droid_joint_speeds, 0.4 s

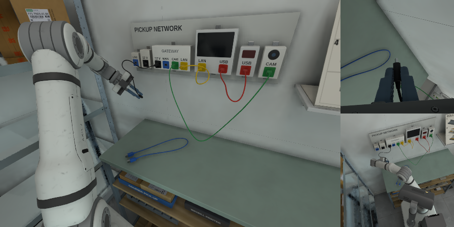R joints -45 26 87 134 -79 2, 555 278 252, 44 -56 -70, 68 -31 67, 10. Torso joints 469. Base. Camera 44 -264 549, 72 50 -49, 55 -83 -4

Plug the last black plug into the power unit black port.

[-0.10, -0.24, -0.07, -0.25, 0.06, 0.82, 1.00, 0.000, 0.000, 0.000, 0.000]
